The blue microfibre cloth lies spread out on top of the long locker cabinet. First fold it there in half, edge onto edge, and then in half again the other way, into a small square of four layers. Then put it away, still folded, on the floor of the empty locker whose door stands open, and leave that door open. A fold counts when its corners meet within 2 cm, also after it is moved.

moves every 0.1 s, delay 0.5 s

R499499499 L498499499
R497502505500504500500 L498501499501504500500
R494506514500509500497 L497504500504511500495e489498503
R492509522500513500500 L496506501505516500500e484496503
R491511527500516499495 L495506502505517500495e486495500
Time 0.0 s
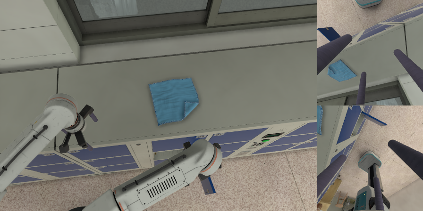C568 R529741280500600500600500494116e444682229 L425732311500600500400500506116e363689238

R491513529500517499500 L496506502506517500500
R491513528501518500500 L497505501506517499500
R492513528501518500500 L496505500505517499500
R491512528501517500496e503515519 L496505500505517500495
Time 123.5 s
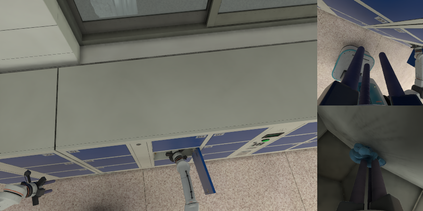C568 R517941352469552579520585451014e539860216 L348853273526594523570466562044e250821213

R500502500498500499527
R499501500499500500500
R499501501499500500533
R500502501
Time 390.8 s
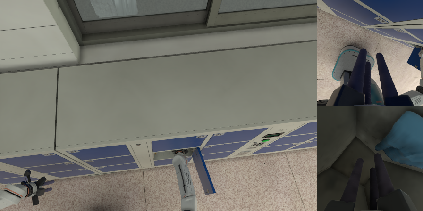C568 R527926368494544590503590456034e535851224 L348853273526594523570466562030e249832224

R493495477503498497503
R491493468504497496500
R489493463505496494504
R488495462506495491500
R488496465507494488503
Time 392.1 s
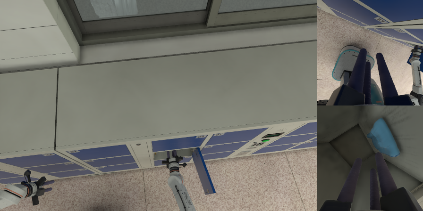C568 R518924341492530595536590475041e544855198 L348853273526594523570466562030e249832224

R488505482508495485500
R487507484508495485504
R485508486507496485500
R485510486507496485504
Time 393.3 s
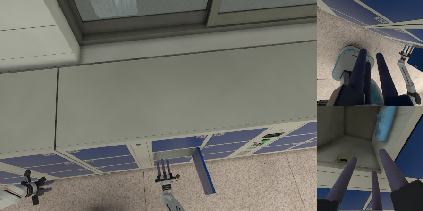C568 R501933318483506598588546512064e545862191 L348853273526594523570466562030e249832224

hold
hold
hold
R501499500
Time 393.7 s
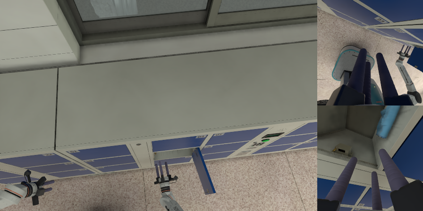C568 R499935316481504598591538516064e544862194 L348853273526594523570466562030e249832224

hold
hold
hold
hold
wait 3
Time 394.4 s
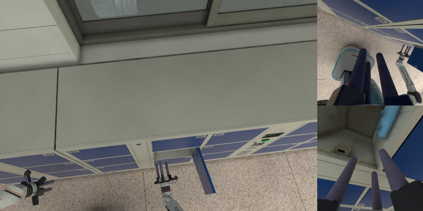C568 R499935316481504598591538516064e544862194 L348853273526594523570466562030e249832224

hold
hold
hold
hold
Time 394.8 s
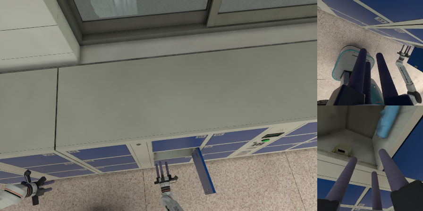C568 R499935316481504598591538516064e544862194 L348853273526594523570466562030e249832224

hold
hold
hold
hold
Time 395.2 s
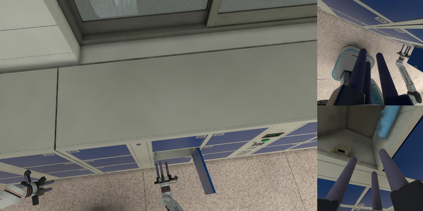C568 R499935316481504598591538516064e544862194 L348853273526594523570466562030e249832224

done
